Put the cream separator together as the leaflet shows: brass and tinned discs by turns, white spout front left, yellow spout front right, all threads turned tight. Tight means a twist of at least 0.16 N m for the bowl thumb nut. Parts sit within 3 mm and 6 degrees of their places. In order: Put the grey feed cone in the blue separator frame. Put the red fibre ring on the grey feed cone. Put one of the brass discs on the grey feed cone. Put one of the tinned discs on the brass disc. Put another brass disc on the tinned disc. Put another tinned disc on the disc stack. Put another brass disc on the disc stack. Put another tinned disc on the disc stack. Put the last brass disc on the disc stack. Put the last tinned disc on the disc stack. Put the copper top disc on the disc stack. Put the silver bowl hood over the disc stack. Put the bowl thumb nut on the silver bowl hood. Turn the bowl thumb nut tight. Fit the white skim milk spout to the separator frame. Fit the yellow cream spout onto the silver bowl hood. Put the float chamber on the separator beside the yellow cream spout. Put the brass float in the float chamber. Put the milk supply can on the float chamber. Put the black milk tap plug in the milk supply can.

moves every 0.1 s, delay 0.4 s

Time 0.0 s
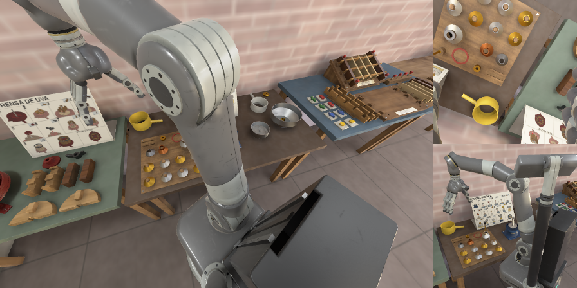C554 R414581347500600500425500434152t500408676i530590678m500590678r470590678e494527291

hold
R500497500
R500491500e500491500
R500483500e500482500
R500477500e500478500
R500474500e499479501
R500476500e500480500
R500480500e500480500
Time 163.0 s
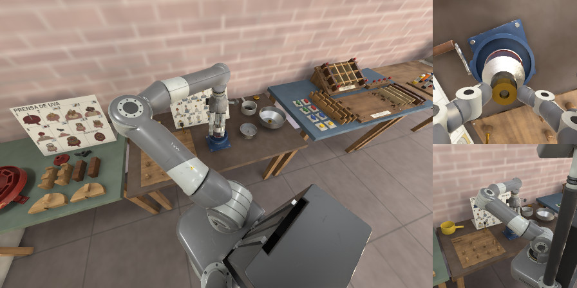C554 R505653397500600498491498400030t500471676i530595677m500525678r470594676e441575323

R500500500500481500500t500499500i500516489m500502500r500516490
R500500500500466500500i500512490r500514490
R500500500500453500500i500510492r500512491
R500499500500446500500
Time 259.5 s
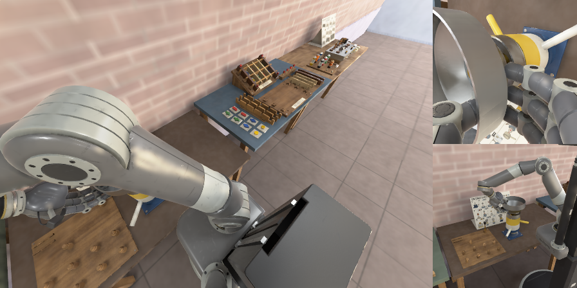C554 R400629290542577547449563442000t500491674i530507677m500510678r470506676e461538274

R501508500
R500508500502500499500
R500506499
R501504499
R501502500
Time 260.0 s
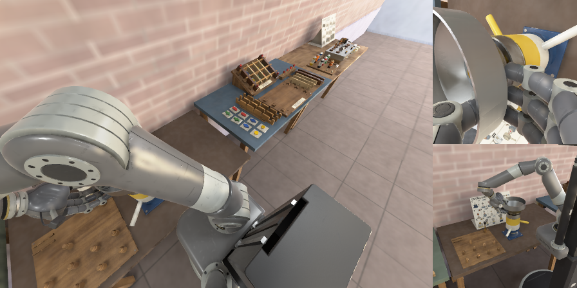C554 R401631290542577548449564443000t500491674i530507677m500510678r470506676e460539274

hold
hold
R500500500500500500500t500512494i500493496m500488494r500492496
Rt500504498i500497499m500496498r500497499
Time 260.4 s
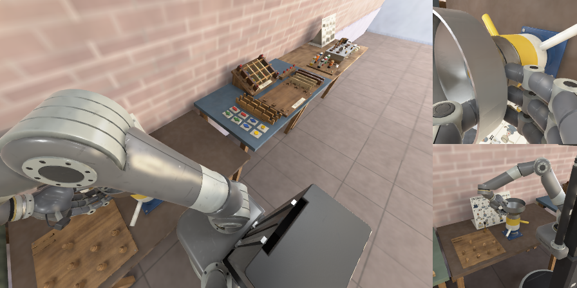C554 R401634290542576549449564443000t500491674i530507677m500510678r470506676e459539274

Rt500499500i500501500m500501500r500501500
Rt500498500i500502500m500502500r500502500
Rt500497500i500504500m500503500r500504500
Rt500496500i500505500m500504500r500504500
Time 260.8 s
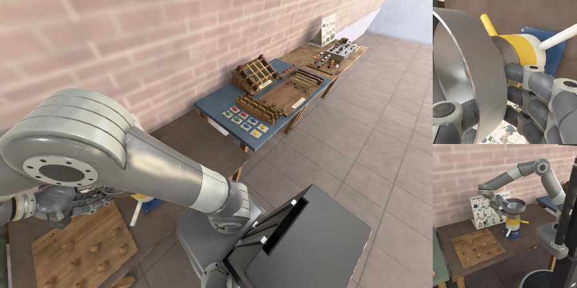C554 R401635290542577548449564442000t500490675i530507677m500510678r470506676e459539274

Rt500486501i500514501m500512500r500514501
Rt500484501i500517501m500514500r500517501
hold
Rt500492500
Rt500496500r500504501
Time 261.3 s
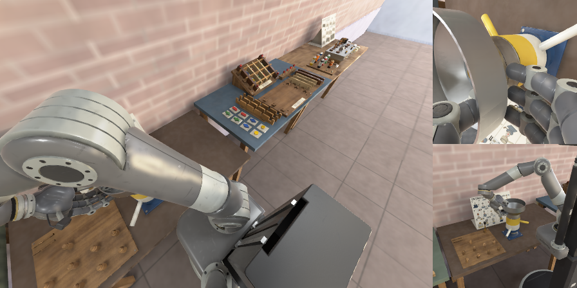C554 R401634290542577548449564443004t500486675i530511677m500514678r470511677e459540274

hold
R500499500t500495500i500504500m500504500r500504500
R500495499t500490500i500509500m500509500r500509500
R499490498
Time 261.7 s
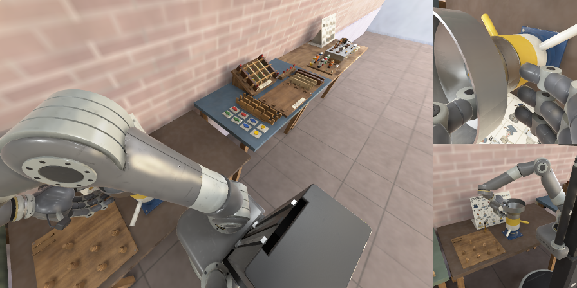C554 R401634290542577548449564443032t500472676i530527678m500527678r470526678e459540274

R498483497
R497477497r500503500
R497473498
R498473498
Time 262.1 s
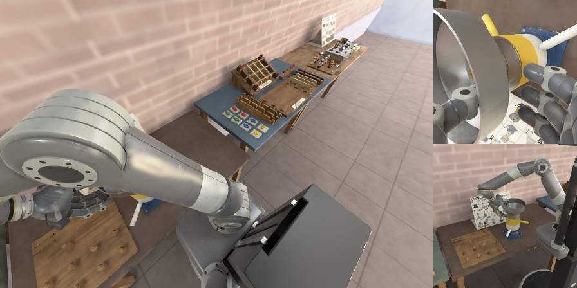C554 R401632289542577549449564443046t500464676i530534678m500534678r470534678e460539274

R499471499
R500471500
R500477500
R500486500
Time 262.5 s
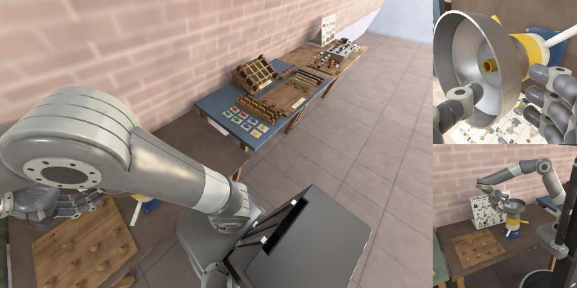C554 R399620288542577548449564443051t500461676i530536678m500536678r470536678e462537273

R500494500
hold
hold
hold
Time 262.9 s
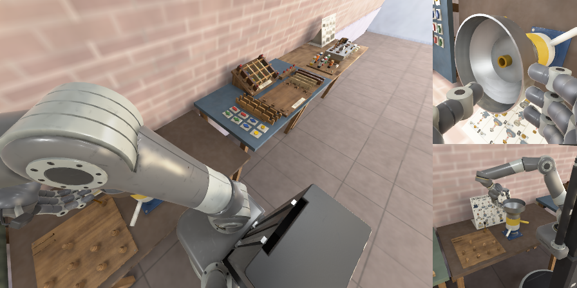C554 R399611288542577548449564443051t500461676i530536678m500536678r470536678e465536272

Ri500501500m500501500r500501500
Rt500492503i500513502m500508502r500512502
Rt500476505i500537502m500525504r500537503
Rt500457503i500561495m500540503r500561495
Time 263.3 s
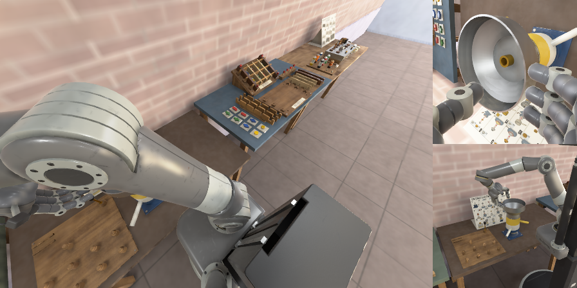C554 R399611288542577548449564443051t500461676i530536678m500536678r470536678e465536272

Rt500454498i500570481m500541499r500571481
Rt500468496i500547483m500532496r500554477
Ri500527485m500518496r500523487
Rt500490497i500515489r500510492
Rr500505496
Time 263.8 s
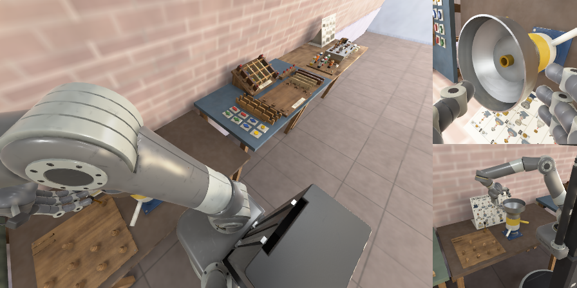C554 R399611288542577548449564443122t500427681i530593676m500572682r470593677e465536272

R499500501t500501499m500497500r500508493
R495500501t500511500m500489500
R489500502499500500500m500489500r500503497
R478500503497501502500t500510499m500490499
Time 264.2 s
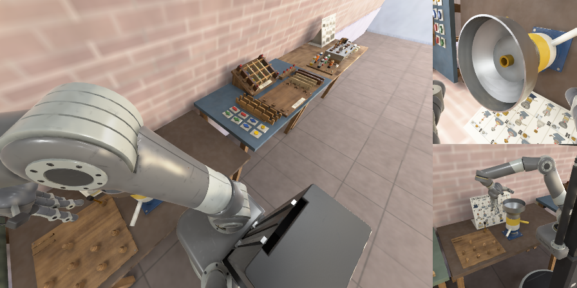C554 R399611288542577548449564443152t500408676i530623659m500590678r470619662e465536272

R467501505496502504500t500508499m500490499
R459505506493504507500t500507499m500490499
R454511507490505510500t500506500m500489500
R455520508488505512500t500506500m500488500
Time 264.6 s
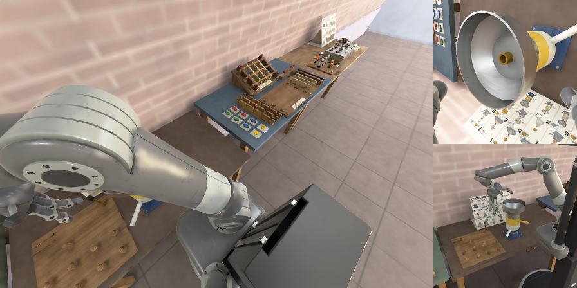C554 R396611289542577547449563442137t500418677i530624658m500579679r470624657e461538272

R459529507488506513500t500507499m500487500
R466536506489506514500t500508499m500488500
R472542505489506514500t500508499m500488500
R479545504489506514500t500508500m500488500
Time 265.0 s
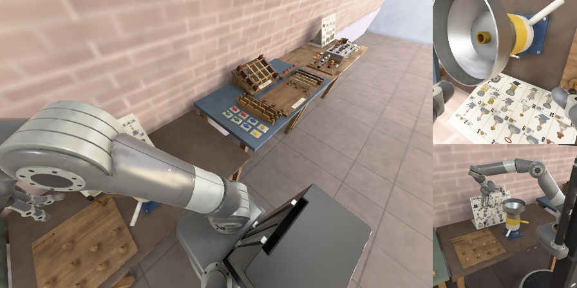C554 R377614291536587535438550439118t500426676i530624658m500567678r470625657e449547277

R483548503489505515500t500509500m500488500
R487549502489505515500t500510500m500488500
R491548502490506515500t500510500m500488500
R494543502492505512500t500510500m500488500
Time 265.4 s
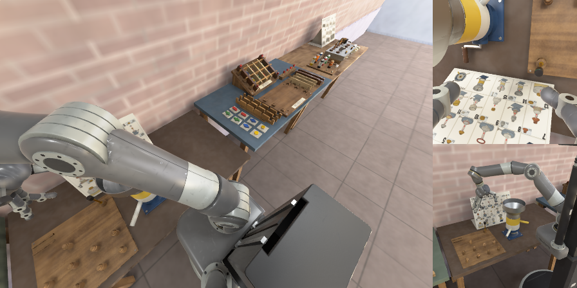C554 R363631293522596517425528440095t500434676i530624658m500552678r470625657e446551286

R496534500494503508500t500510500m500488500
R497525499497501505500t500512500m500495500
R499518500499500503500t500512500m500495500
R500510500t500512500m500498500
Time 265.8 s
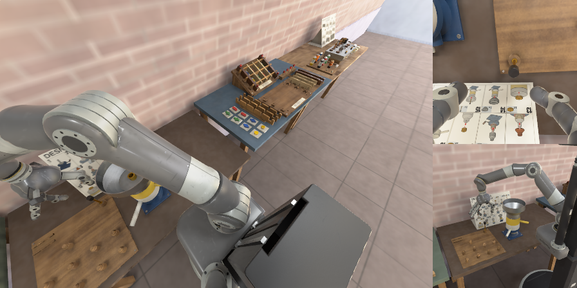C554 R357653294503600502417504444071t500444676i530624658m500538678r470625657e448551294

Rt500512500
Rt500512500
Rt500505499i500499500m500491498r500498502
Rt500502500i500501499m500499500r500500501
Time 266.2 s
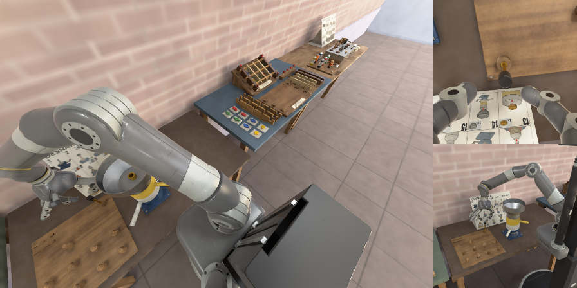C554 R356663294498600498416497445050t500456676i530624658m500530678r470625657e447552296

Rt500504499i500501499m500495499r500499501
R500501500t500503500m500504501r500501499
R499503500i500504496
R499507500r500503497
